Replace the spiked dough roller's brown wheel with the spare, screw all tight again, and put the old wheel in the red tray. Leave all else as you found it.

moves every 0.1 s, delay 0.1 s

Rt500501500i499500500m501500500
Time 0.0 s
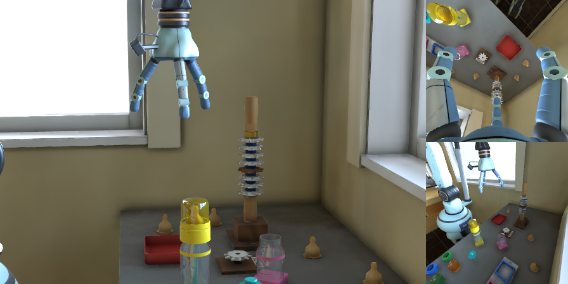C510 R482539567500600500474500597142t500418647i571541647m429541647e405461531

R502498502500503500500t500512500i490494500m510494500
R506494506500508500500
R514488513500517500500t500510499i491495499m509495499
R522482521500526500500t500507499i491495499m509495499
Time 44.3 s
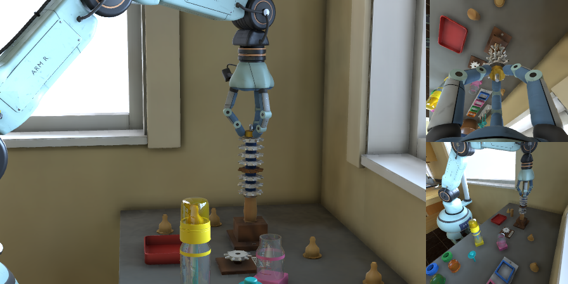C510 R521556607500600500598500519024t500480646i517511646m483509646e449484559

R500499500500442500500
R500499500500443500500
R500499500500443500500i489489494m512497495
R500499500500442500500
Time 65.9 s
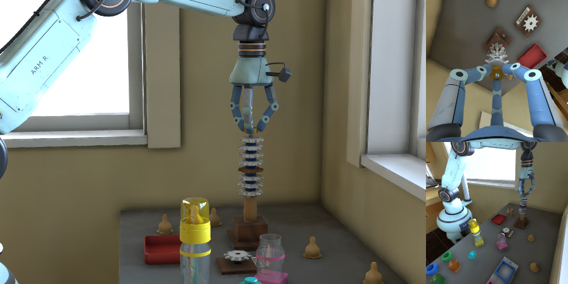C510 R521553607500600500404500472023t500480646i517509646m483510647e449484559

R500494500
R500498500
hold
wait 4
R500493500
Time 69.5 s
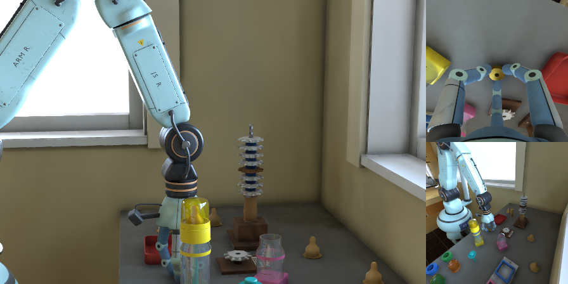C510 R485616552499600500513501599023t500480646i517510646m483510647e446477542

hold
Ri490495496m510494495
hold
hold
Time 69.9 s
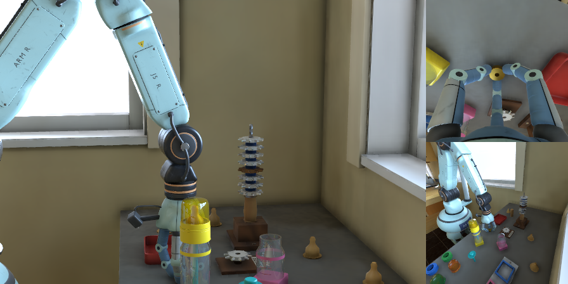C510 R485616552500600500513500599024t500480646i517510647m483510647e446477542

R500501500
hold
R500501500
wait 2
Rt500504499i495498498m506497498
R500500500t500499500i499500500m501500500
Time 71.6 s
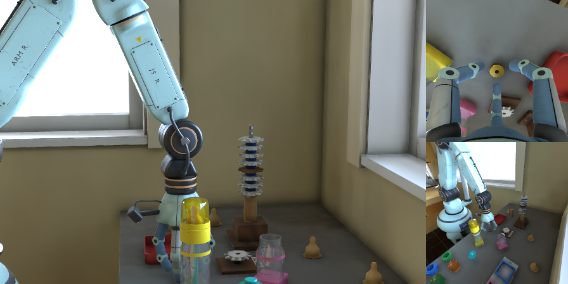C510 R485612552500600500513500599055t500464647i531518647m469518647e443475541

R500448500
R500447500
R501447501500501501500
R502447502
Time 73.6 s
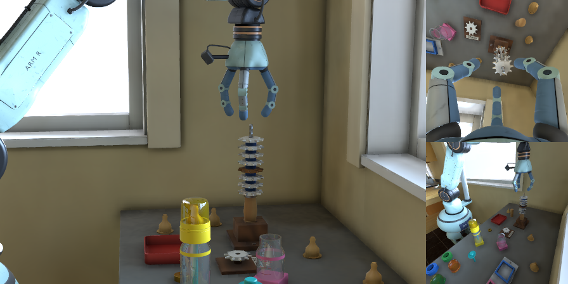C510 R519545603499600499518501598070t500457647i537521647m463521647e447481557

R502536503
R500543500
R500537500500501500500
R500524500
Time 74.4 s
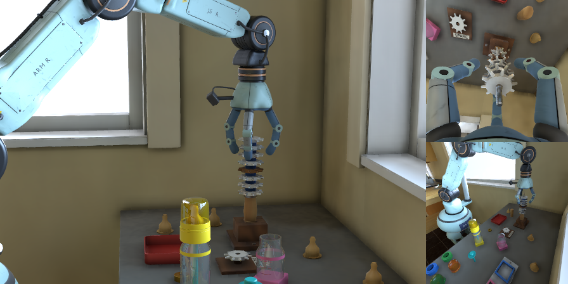C510 R521567606500600500519500598070t500457647i537521647m463521647e451485560

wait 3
R499506499500499500500
R499512498500498500500
R499515499501498499500
R499513499
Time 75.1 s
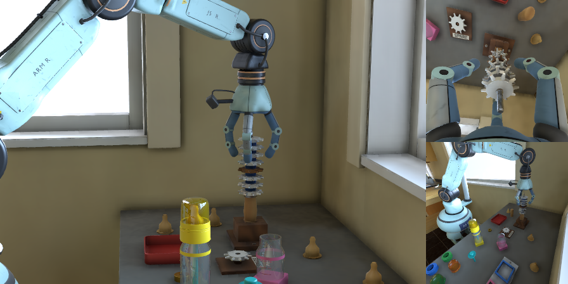C510 R520569606500600500518500598070t500457647i537521647m463521647e451485560

R500507499500499500500
hold
hold
hold
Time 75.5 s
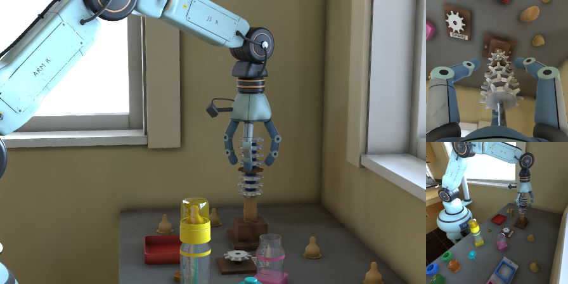C510 R520573606500600500516500599070t500457647i537521647m463521647e451486560

Rt500506500i495498500m505498500
Rt500504501i496498500m504498500
Rt500504501i496498500m504498500
Rt500504501i496498500m504498500
Rt500505500i496498500m504498500
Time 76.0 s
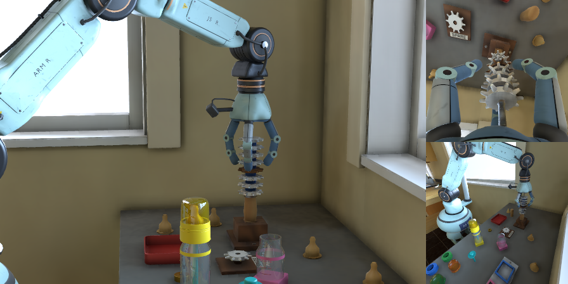C510 R520572606500600500516500599062t500462647i534519647m466519647e451486560

Rt500506500i496498500m504498500
Rt500506500i496498500m504498500
Rt500506500i496498500m504498500
Rt500506500i496498500m504497500
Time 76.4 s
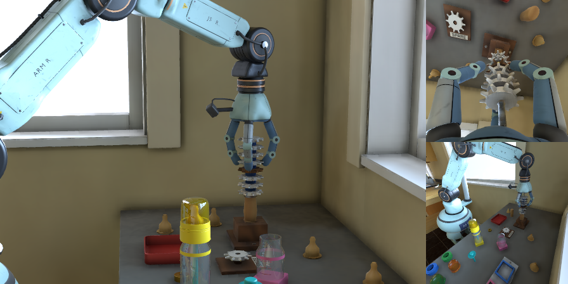C510 R520572606500600500516500599051t500469648i530517647m470517647e451486560

Rt500507499i496498499m505497499
Ri495498499m506497499
Ri494498499m507498498
R500499500
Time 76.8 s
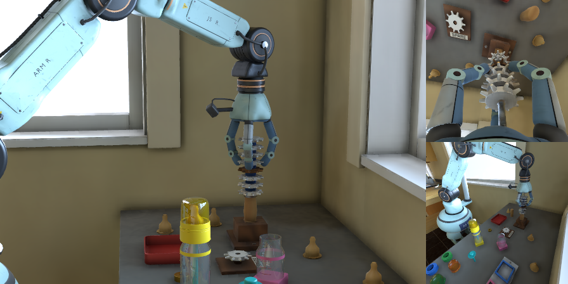C510 R520573606500600500516500599042t500476647i527515647m473515647e451486560

R500494500t500503499i494498498m507499498
R500488500i493498498m507499498
R500479500t500504498
R500472501
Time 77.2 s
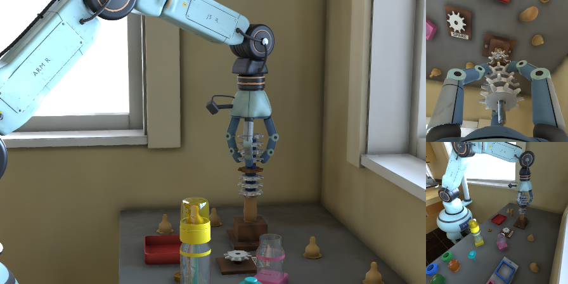C510 R520570606500600500516500599039t500477647i526515647m474515647e451485560

R499469501
R500469500
R500470500
R500470499
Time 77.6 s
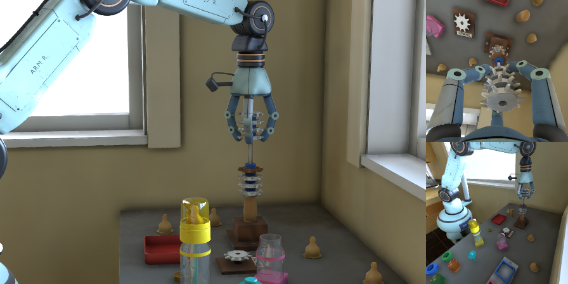C510 R520557606500600500516500599039t500478646i526515647m474515647e449483559

R498474497
R496479493
R490487485
R485494476500501500500
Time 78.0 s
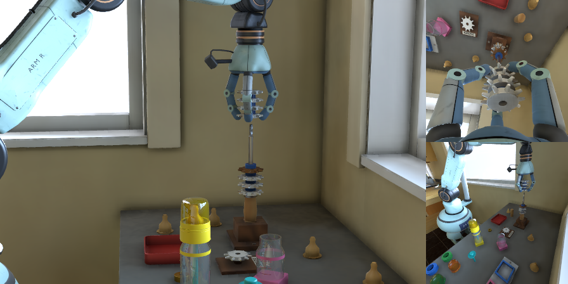C510 R519546604500600500517500599039t500478646i526515647m474516647e447481557

R479498467
R474500461
R472502458500501500500
R473504459
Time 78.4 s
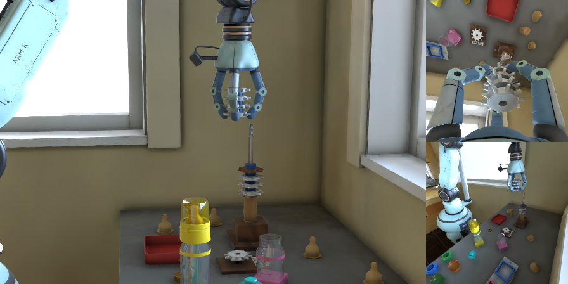C510 R511545591500600501517499598039t500478646i526515647m474516647e436472548

R474506459499501501500
R474510459499501501500
R474514459
R474518460499501500500
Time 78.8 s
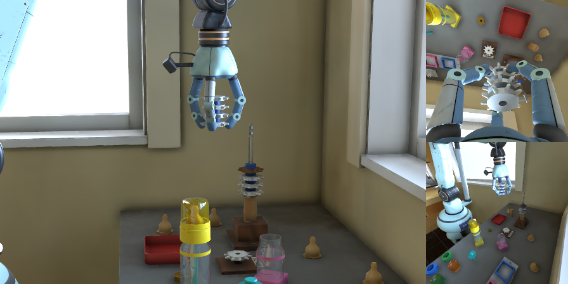C510 R499548573500600501519499598039t500478646i526515647m474516647e422465539

R477523464
R480529469
R484536475500501501500
R487543480
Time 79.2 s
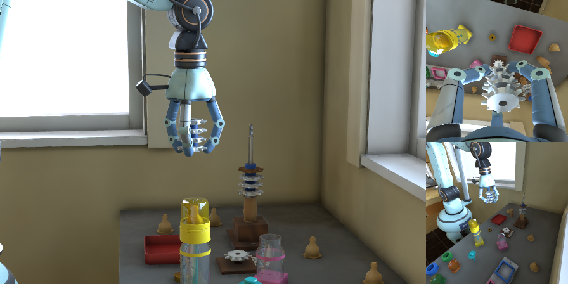C510 R489558557501600500520500598039t500478646i526515647m474516647e412462534

R492547486499501500500
R495548492
R498548496500501500500
R500548499
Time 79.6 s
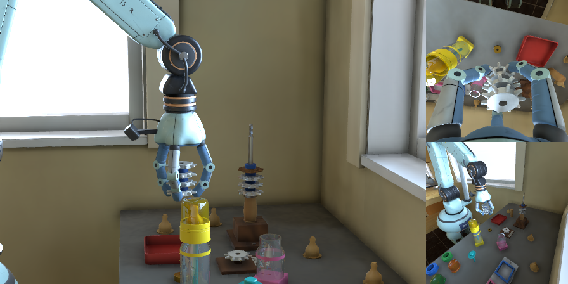C510 R485579550500600500521500598039t500478646i526515647m474516647e418464535

R500545500500501499500
R499541500
R499528500
R500516500
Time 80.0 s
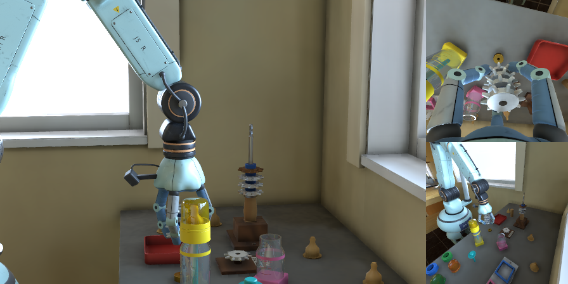C510 R484599550500600500522500597039t500478646i526515647m474516647e432469538

R500507500500501500500
hold
hold
hold
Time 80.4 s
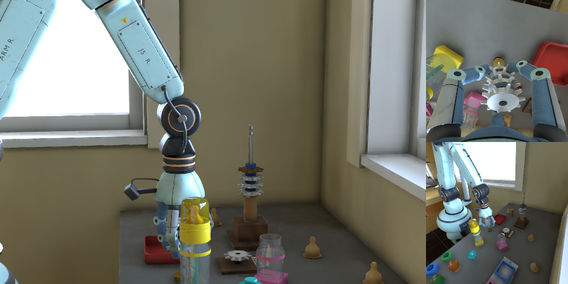C510 R484603550500600500523500597039t500478646i526515647m474516647e435470539

hold
R500500500
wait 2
R500504500
R501510500
R501518499
R501523499
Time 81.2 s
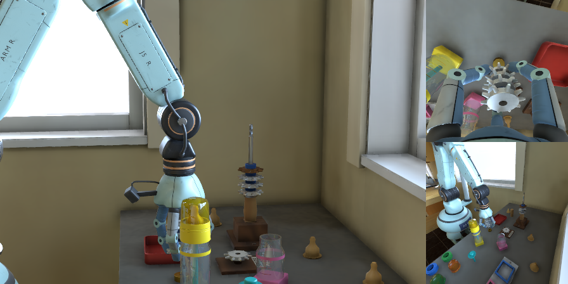C510 R485605550500600500523500597039t500478646i526515647m474516647e437471539

R500522500
R500516500
R499510500
R500505500
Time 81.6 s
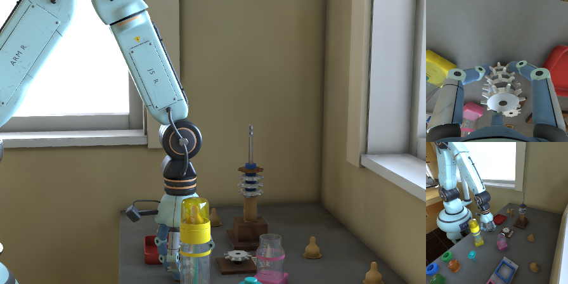C510 R485614550500600500523500597039t500478646i526515647m474516647e445476541

R500502500
R500501500
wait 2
Rt500499500i497499499m503499499
Rt500499500i500500501m500500501
Rt500498500i502501500m498501500
Rt500496500i504502500m496502500
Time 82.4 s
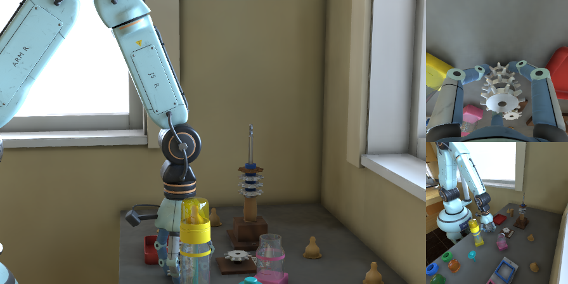C510 R485615550500600500523500597039t500478646i527515647m474516647e446476541

Rt500486500i509506499m491505499
Rt500480500i516510499m484509499
Rt500484501i510506500m490505500
Ri503502500m496502500
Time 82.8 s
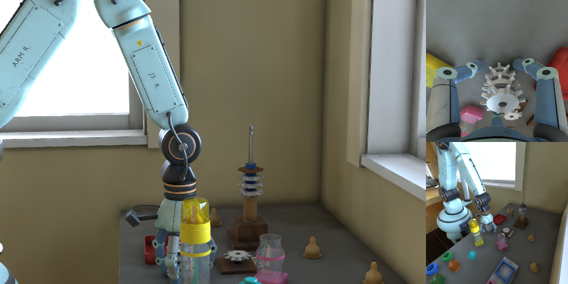C510 R485616550500600500523500597068t500461646i538522646m463522646e446476541

hold
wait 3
R500498502
R500494505
R500483504500501500500
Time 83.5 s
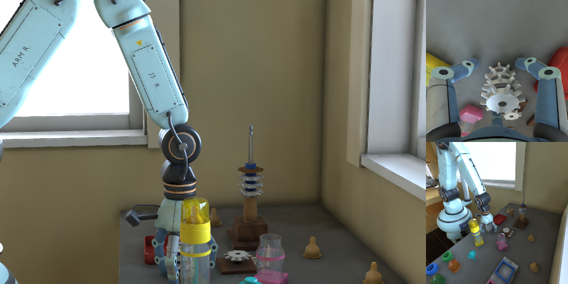C510 R485615550500600500523500597073t500456647i538522647m461523646e445476541

R501470501500502500500
R500458500500502500500
R500450500500503500500
R500447501500504500500
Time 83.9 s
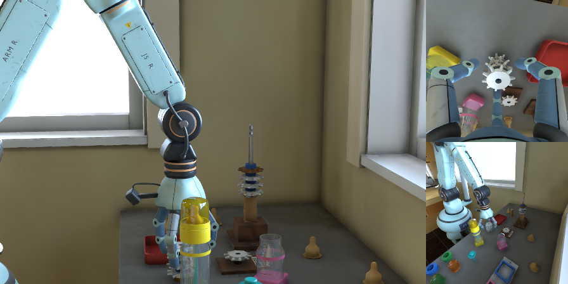C510 R485603551500600500525500597073t500456647i538522647m461523646e436470539

R501446501500504500500
R501447502500503501500
R503448504500503501500
R507448509500504501500
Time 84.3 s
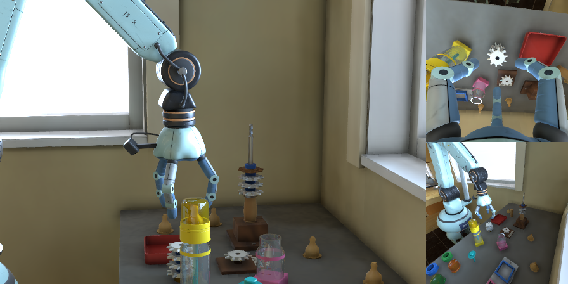C510 R485580552501600500531499595073t500456647i538522647m461523646e419464536

R510451515500504500500
R515456523500504500500
R520462530500504501500
R525470537500504501500
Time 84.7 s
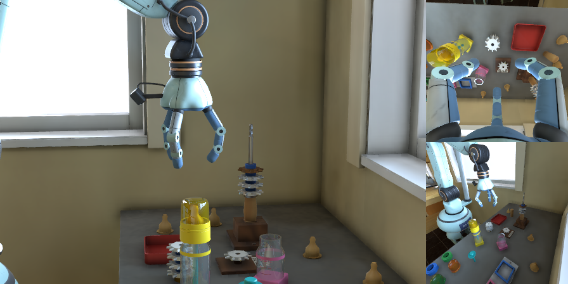C510 R489558558501600500536500593073t500456647i538522647m461523646e413462534

R527479541500503500500
R528485543500503500500
R529488545500503500500
R529493545501504500500
